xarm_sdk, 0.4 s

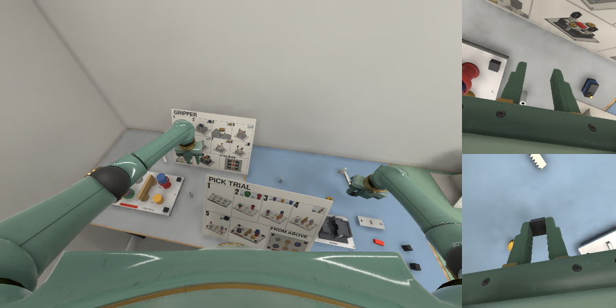R 381 -558 67, 16 -7 -98, -50 -87 -1, 19. L 518 184 118, 0 1 -100, -1 -100 -1, 35. Base. Head 0 53. Camera 97 0 738, 60 0 -80, 0 -100 0
right.set_servo_cartesian([380.8, -558.3, 67.0, -179.2, -10.0, -29.9])
right.set_gripper_position(150)
left.set_servo_cartesian([517.8, 183.6, 118.4, -179.6, 0.0, -0.4])
left.set_gripper_position(268)
base.move(0.0, 0.0, 0.0)
head.move(0.1, 53.1)

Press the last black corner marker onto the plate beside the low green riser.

right.set_servo_cartesian([381.5, -557.2, 75.5, -179.1, -9.9, -29.4])
right.set_gripper_position(67)
left.set_servo_cartesian([517.9, 183.6, 118.2, -179.6, 0.0, -0.4])
base.move(0.0, -0.1, 0.0)
head.move(0.2, 53.0)
